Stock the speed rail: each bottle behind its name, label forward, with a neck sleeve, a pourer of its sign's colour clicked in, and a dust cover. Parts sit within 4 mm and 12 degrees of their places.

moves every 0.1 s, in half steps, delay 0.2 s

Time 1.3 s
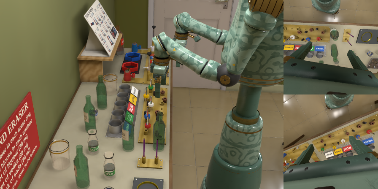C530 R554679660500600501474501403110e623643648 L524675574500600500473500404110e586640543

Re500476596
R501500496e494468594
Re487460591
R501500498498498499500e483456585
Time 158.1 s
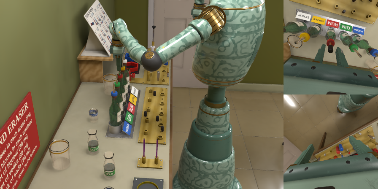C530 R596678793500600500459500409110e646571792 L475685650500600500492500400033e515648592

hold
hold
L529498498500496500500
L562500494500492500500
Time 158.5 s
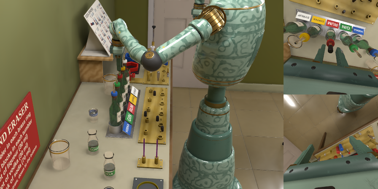C530 R596677793500600500459500409110e646570792 L475685650501600500492500400033e515648592

L582510486502490501500e527504452
L591524479500488500500e537512448
L588542471500486500500e544516446
L577556465501486498500e550520446
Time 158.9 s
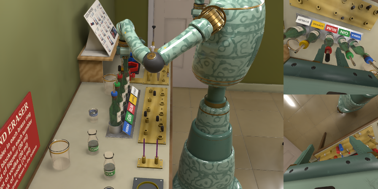C530 R596677793500600500459500409110e646570792 L486686648500600500497500400033e518648585

L568568461501486498500
L559578458500488500500
L552578460498488499500
L552578460499488497500
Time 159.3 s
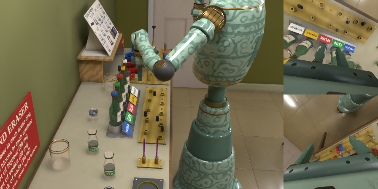C530 R596678793500600500459500409110e646571792 L504698641500600500507500400033e529652574

L552580460501488498500
L550582459500488500500e557510468
L548582458499488502500e555512474
L546580464500488500500e548510480
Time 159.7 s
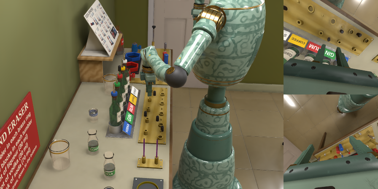C530 R596677793500600500459500409110e646570792 L514714634501600500515500401033e541655565

L534568472500490500500
L522554481500492500500
L512530490
hold
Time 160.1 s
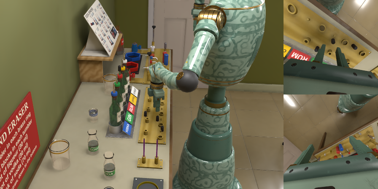C530 R596677793500600500459500409110e646570792 L524732625501600500524500403033e551657561

hold
hold
L497516501
L497534501
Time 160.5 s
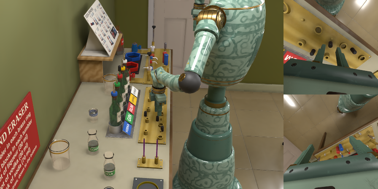C530 R596677793500600500459500409110e646570792 L526737623501600500527500404033e553658561

L500538500
L500530500
L500516500
hold
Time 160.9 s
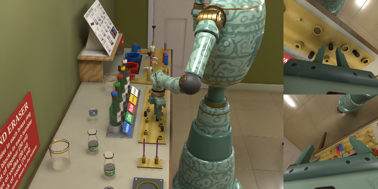C530 R596677793500600500459500409110e646570792 L526743624501600500527500404033e554661563

hold
L500500500500500500477
hold
hold
